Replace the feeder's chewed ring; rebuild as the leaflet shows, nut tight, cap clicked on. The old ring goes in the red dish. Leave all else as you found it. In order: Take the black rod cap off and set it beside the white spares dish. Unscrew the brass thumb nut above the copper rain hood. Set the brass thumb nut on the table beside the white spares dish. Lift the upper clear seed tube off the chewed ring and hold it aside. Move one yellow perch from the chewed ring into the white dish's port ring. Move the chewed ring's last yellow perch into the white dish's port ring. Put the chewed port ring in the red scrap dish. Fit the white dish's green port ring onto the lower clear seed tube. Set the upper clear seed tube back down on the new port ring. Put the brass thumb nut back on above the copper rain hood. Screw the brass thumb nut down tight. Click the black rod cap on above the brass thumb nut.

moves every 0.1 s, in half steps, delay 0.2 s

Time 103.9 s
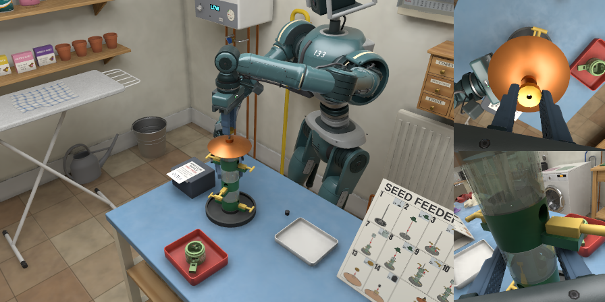C532 R500686505512518402401500488057e511664632 L500645509500600500455500411027e573607501

L500520500500504500500
L500512500500524500500
L500504500500550500500
L499504502500582500500
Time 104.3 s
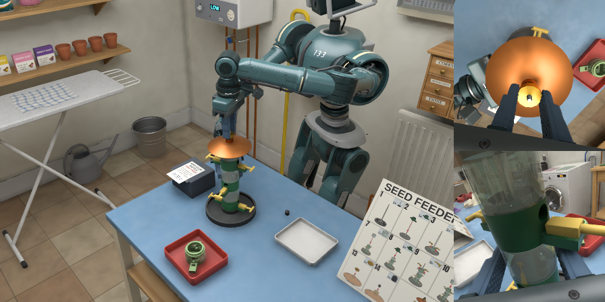C532 R500686505512518402401500488057e511664632 L500649509500600500453500412027e573609500

L499504502500608500500
L499504502500620500500
L499504502500620500500e496504499
L499504502501620498500
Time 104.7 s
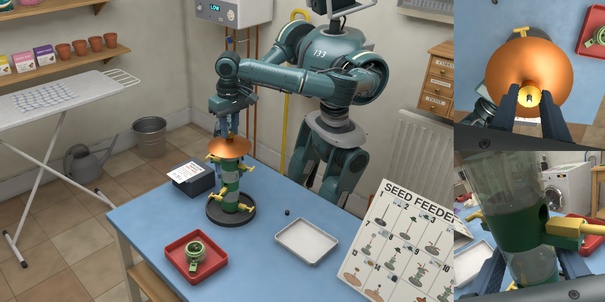C532 R500686505512518402401500488057e511664632 L500649509500600500409500458027e573610500

L499504502502622499500
L499504502502622501500
L499504502500622500500
L499504502501622498500
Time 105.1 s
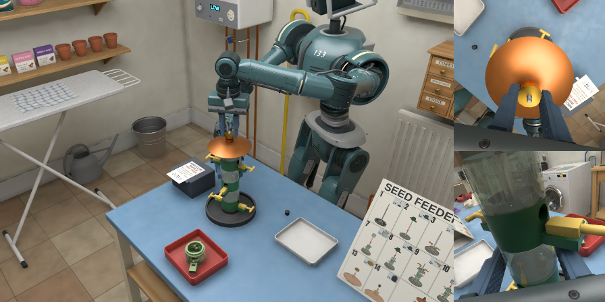C532 R500686505512518402401500488057e511664631 L500649509500600500410500543027e573612499

L499504502501622498500e500502500
L499504502500622500500
L499504502502622501500
L499504502501622498500
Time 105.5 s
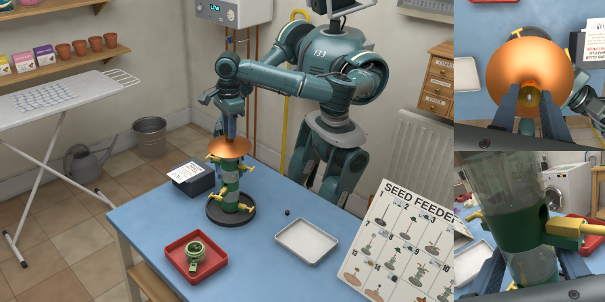C532 R500686505512518402401500488057e511664631 L500649509499600500487500599027e572612499

L499504502501620498500
L499504502502620499500
L500504500502622499500
L500504500502622499500
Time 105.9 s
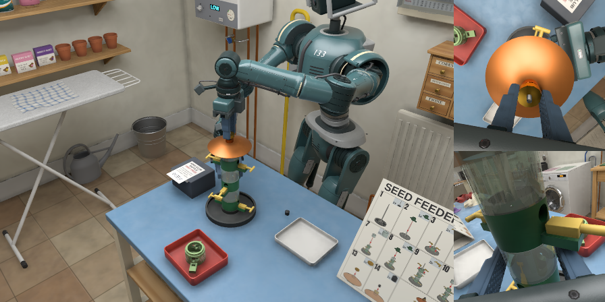C532 R500686505512518402401500488057e511664631 L500649509500600500559501580027e572614499

L500504500501622498500
L500504500501622498500e502500501
L500504500501622498500
L499504502501620498500
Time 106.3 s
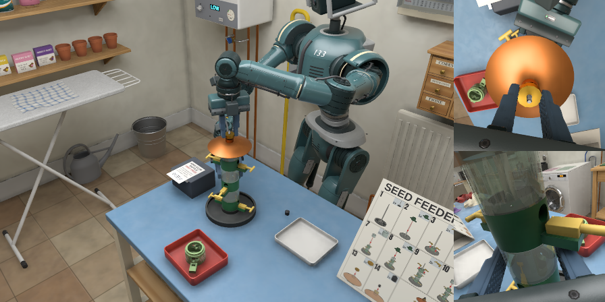C532 R500686505512518402401500488057e511664631 L500649509500600500600500505027e572615499

L499504502501620498500
L499504502501622498500
L499504502501618498500
L499504502501598498500
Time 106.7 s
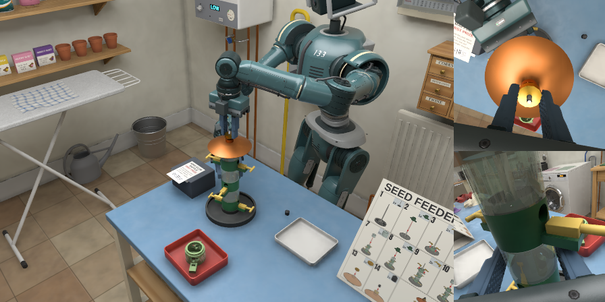C532 R500686505512518402401500488057e511664632 L500649509499600500567500426027e572616499

L499504502501566498511
L499504502501514498500
L499504502501464498500
L499502502501420498500e499492502
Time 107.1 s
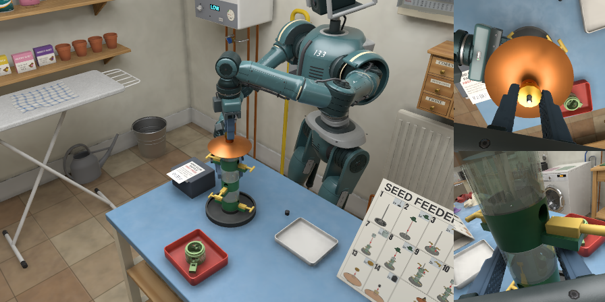C532 R500686505512518402401500488057e511664631 L500649509499600500517500401027e572616499

L499502502501392498500
L499502502500380500500
L498502499500380500500
L501500498500380500500
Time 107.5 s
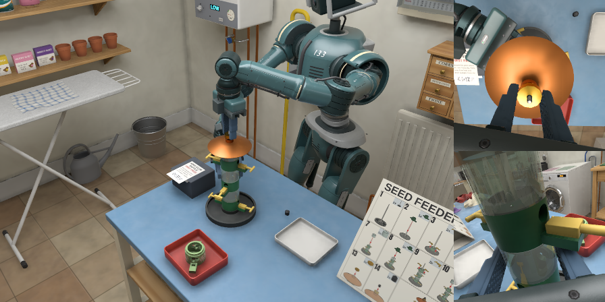C532 R500686505512518402401500488057e511664631 L500649509500600500569500428037e572615499

L500500500500380500500
L500498500500380500500
L500500500500378500500e499488502
L500500500498378499500
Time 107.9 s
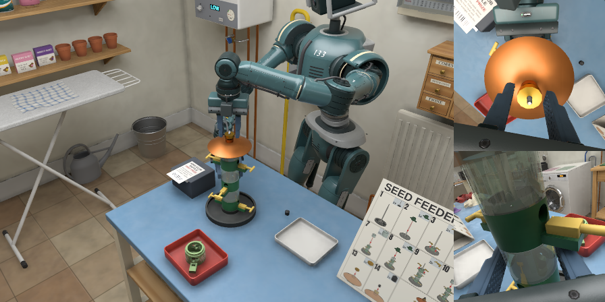C532 R500686505512518402401500488057e511664631 L500649509500600500600500508038e572615499

L500500500498380499500
L500500500500380500500
L500500500500380500500
L501500498500378500500
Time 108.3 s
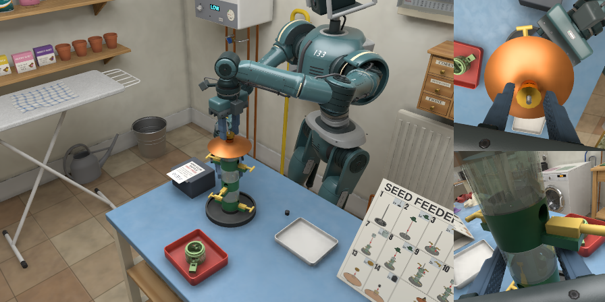C532 R500686505512518402401500488057e511664631 L500649509500600500547500588038e572613499

L500500500500378500500
L500500500500380500500
L500500500498380499500
L500500500498380499500e504490501
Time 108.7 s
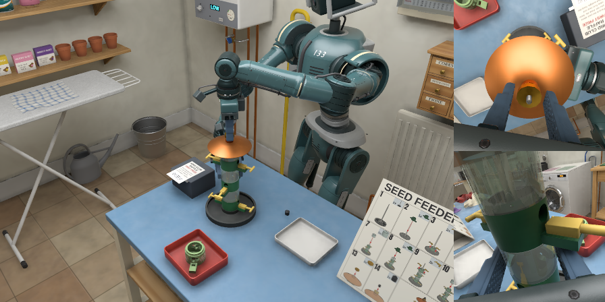C532 R500686505512518402401500488057e511664632 L500649509500600501471500596038e572613499

L500500500500380500500
L500500500500380500500
L500500500500378500500
L500500500498378499500
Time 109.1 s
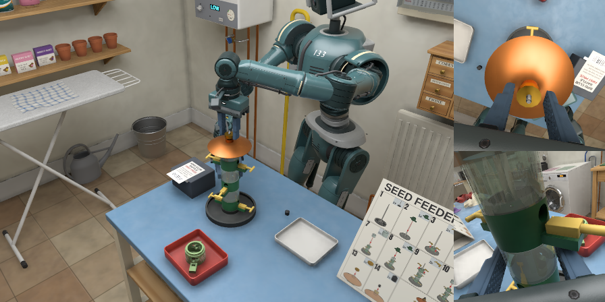C532 R500686505512518402401500488057e511664631 L500649509500600500408500539038e573611499

L500500500498380499500
L500500500500380500500e501488502
L500500500500384500500
L500500500500404500500
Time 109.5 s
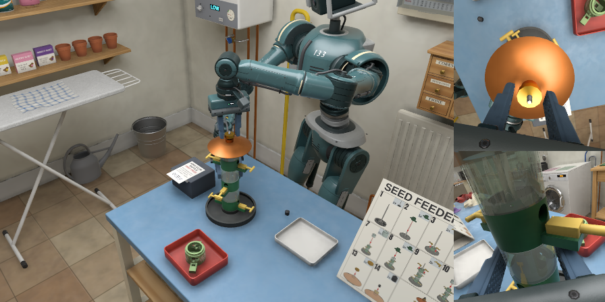C532 R500686505512518402401500488057e511664631 L500649509500600500418500443038e573610500

L500500500500430500483
L500500500500462500500
hold
hold
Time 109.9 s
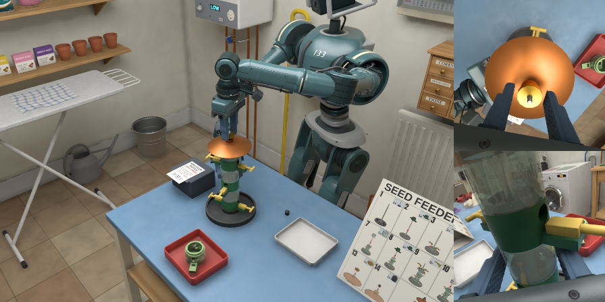C532 R500686505512518402401500488057e511664631 L500649509500600500458500409029e573609500

L500500500500500500500
hold
L500500500500500500490
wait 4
L500500500500526500500
L500500500500554500500
L500500500500584500500
